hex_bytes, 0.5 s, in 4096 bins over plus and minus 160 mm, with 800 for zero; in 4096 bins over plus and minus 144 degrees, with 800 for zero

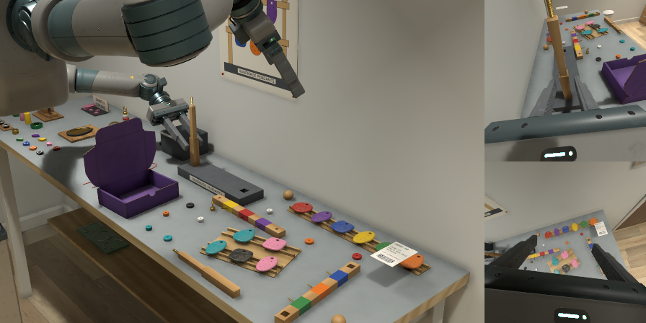R 79 359 1282, 43 82 37, 32 24 -92, 128. L -168 727 1826, 56 50 -66, -76 0 -64, 42. Base. Camera 826, -1 40 92, 100 2 0

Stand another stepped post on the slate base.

5308B69D684477E9390008007FC5CD800800800AB8800800800
